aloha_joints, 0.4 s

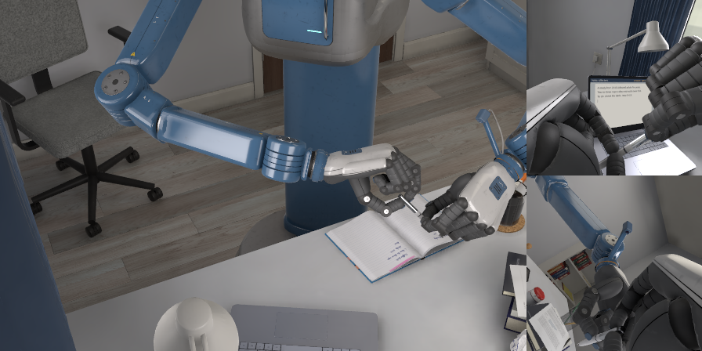R joints 62 11 -84 92 -55 26 91, 537 367 284, 8 72 -69, -47 63 62, 0, tips 24 52 154, 26 77 157, 9 64 89, -14 61 80, -31 59 72. L joints -32 47 26 122 91 -41 12, 537 398 242, 20 -74 -65, -98 -11 -17, 0, tips 25 -55 154, 26 -76 156, 9 -64 89, -14 -61 79, -31 -60 72. Torso joints 463. Camera 1697 523 1247, -73 -30 -61, -36 93 -3
[-0.561, 0.819, 0.450, 2.130, 1.591, -0.722, 0.204, 0.00, 0.025, -0.055, 0.154, 0.026, -0.076, 0.156, 0.009, -0.064, 0.089, -0.014, -0.061, 0.079, -0.031, -0.060, 0.072, 1.074, 0.185, -1.462, 1.607, -0.954, 0.454, 1.595, 0.00, 0.024, 0.052, 0.154, 0.026, 0.077, 0.157, 0.009, 0.064, 0.089, -0.014, 0.061, 0.080, -0.031, 0.059, 0.072, 0.463]

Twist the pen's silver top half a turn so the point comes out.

[-0.562, 0.820, 0.451, 2.130, 1.589, -0.721, 0.206, 0.00, 0.031, -0.079, 0.142, 0.033, -0.049, 0.135, 0.009, -0.064, 0.089, -0.014, -0.061, 0.080, -0.030, -0.060, 0.072, 1.141, 0.232, -1.623, 1.715, -0.909, 0.056, 1.893, 0.00, 0.026, 0.063, 0.149, 0.028, 0.066, 0.151, 0.009, 0.064, 0.089, -0.014, 0.062, 0.079, -0.030, 0.059, 0.073, 0.463]
